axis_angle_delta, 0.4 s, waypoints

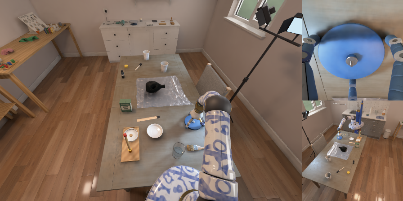R 627 7 14, 0 1 -100, 8 100 1, 142, tips 0 -79 147, 68 39 147, -68 39 147. Base. Head 17 47. Camera 16 174 845, 65 20 -73, 29 -96 0

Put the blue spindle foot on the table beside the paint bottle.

position: 0.0 0.0 0.0; gripper: 11.4; thumb: 0.0 1.9 0.3; index: -2.5 -1.4 0.4; middle: 2.5 -1.5 0.4
base: 0.0 0.0 0.0
